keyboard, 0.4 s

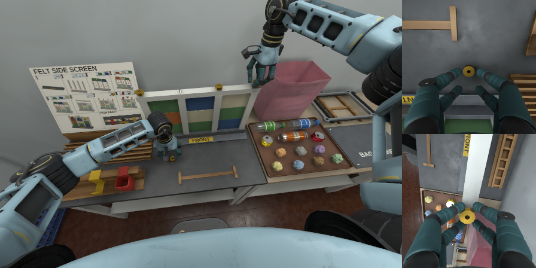R 216 333 487, 0 100 0, -29 0 96, 12, tips 19 -14 131, 19 14 131, -19 14 131, -19 -14 131. L -140 595 306, 0 100 0, -99 0 -11, 24, tips 19 20 131, 19 -20 131, -19 -20 131, -19 20 131. Base. Head -6 55. Camera 659, 0 82 58, 100 0 0

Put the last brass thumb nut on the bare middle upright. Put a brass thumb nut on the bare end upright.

L> f26 s1 x1
